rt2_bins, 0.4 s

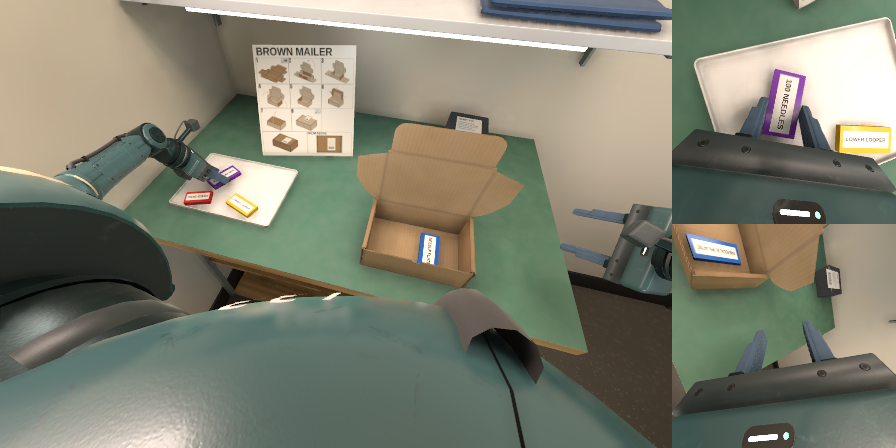R 502 -236 197, 63 44 -64, 67 10 73, 51. L 487 578 26, 50 -18 -85, -34 -94 0, 44. Base. Head 24 53. Camera 97 30 569, 54 24 -80, 41 -91 0

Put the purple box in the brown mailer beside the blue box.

0 128 128 128 128 128 128 137 128 128 133 128 128 128 177 128 128 128 128 128
